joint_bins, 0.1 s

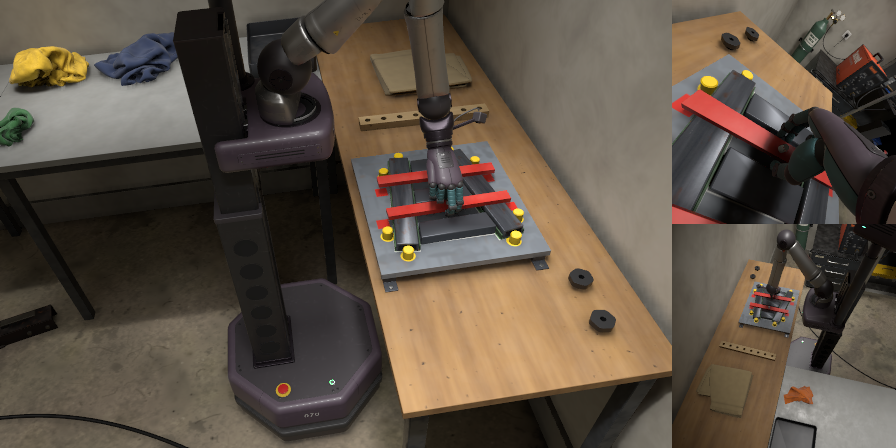R joints 13 49 8 121 94 -42 -15, 406 -145 923, 2 0 -100, -1 -100 0, 38, tips 15 20 124, 24 73 126, 6 73 125, -10 40 65, -22 40 58. Torso joints 829. Base. Camera 48 -1070 1804, 6 71 -70, 99 -14 -6

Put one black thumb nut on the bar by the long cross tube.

129 125 129 129 130 128 125 102 128 128 128 128 128 128 128 128 128 128 128 128 128 128 128 128 128 128 128
